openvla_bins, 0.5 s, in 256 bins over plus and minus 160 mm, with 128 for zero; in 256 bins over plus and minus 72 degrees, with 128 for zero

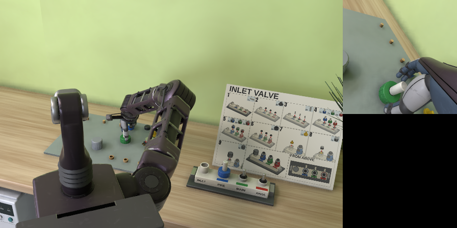R -176 75 1492, -5 86 51, -20 -50 84, 52, tips 13 7 105, 20 71 105, 5 72 105, -8 34 55, -18 32 50. Base. Camera 877, 5 -86 -51

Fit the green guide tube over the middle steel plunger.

127 138 134 128 128 128 166 128 128 128 128 128 128 128 128 128 128 128 128 128 128 128 128 128 128
